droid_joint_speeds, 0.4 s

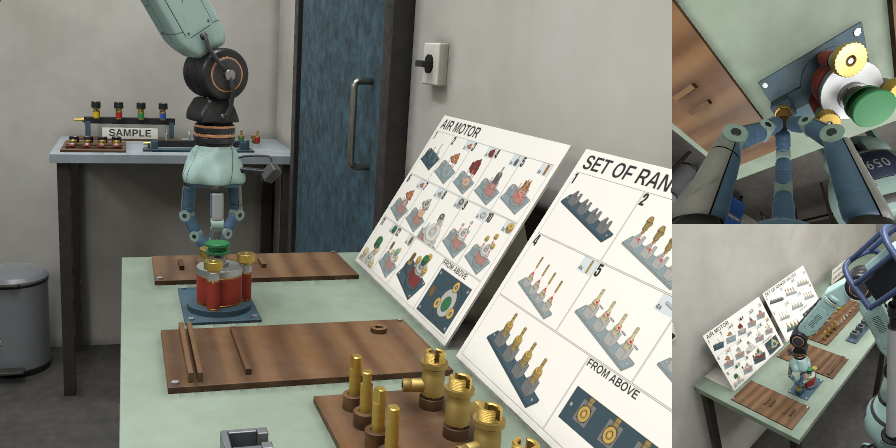R joints -16 16 123 -3 33 168, 364 111 70, 0 1 -100, -86 -50 0, 6, tips 0 -10 146, 10 6 146, -10 4 146. Torso joints 277. Base. Camera 225 -1052 364, 27 94 -22, 96 -26 4

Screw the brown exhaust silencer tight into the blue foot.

[0.00, -0.03, 0.00, 0.00, 0.03, 0.01, 0.99, 0.000, -0.002, 0.003, -0.002, -0.003, 0.002, 0.003, 0.002, 0.001, 0.000, 0.000, 0.000, 0.000]
